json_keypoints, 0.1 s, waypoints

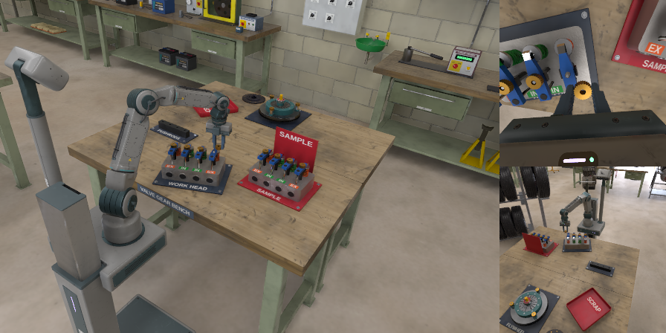R 589 -82 1164, -1 -1 -100, 30 -96 1, 28. Base. Camera -642 -957 2050, 73 41 -55, 53 -85 6
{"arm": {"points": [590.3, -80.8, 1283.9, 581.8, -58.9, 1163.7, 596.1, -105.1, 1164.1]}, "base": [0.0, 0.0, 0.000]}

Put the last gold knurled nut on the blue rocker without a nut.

{"arm": {"points": [597.6, -51.1, 1271.9, 588.7, -34.7, 1151.9, 603.2, -68.8, 1151.9]}}
